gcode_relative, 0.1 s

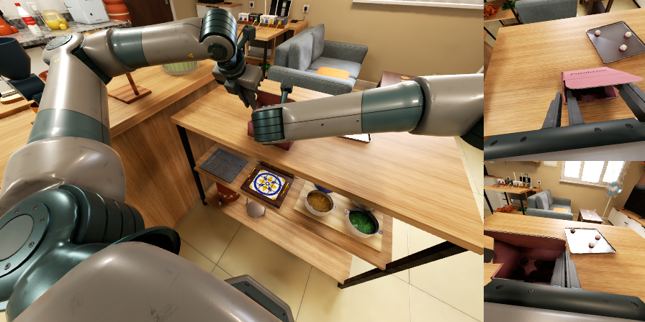R 633 159 111, 89 0 -45, -1 -100 -2, 1. L 596 316 137, 55 0 -84, 3 -100 2, 13. Base. Camera 120 45 442, 57 37 -74, 54 -84 0

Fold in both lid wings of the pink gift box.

T1 G91 G1 X0.0 Y0.0 Z0.0 A0.0 B0.0 C0.0 S3.2
T2 G91 G1 X-0.9 Y16.3 Z0.6 A0.0 B0.0 C0.0 S53.5
